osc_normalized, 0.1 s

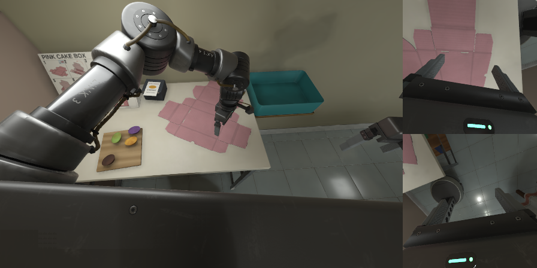R 317 -474 295, 0 0 -100, 0 -100 0, 110. L 490 -80 133, -1 -1 -100, -86 51 1, 110. Base. Head 3 60. Camera 117 3 682, 50 3 -87, 5 -100 0

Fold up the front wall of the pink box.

[0.000, 0.000, 0.000, 0.000, 0.000, 0.000, -1.00, -0.014, 0.048, -0.007, 0.000, 0.000, 0.000, -0.27, 0.000, 0.000, 0.000, 0.000, 0.000]
